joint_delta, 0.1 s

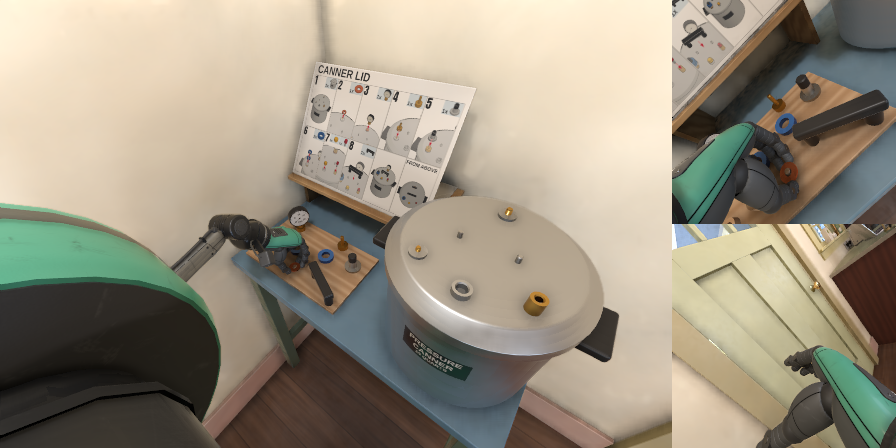R joints -35 0 41 140 31 -20 78, 365 -452 282, 96 22 -16, 23 -97 6, 96, tips 15 -12 123, 21 106 124, 4 106 125, -13 107 122, -28 104 102. L joints -14 38 22 98 59 -56 -30, 406 459 25, 0 0 -100, -98 21 0, 20, tips 15 -28 124, 24 -64 125, 6 -62 125, -10 -40 63, -21 -39 57. Torso joints 249. Base. Head 38 38. Camera 120 53 606, 55 48 -68, 61 -79 -7

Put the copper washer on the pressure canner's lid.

L496502506509501495505485t501488497i499505499m500507498r500500498l501500498 B500500500
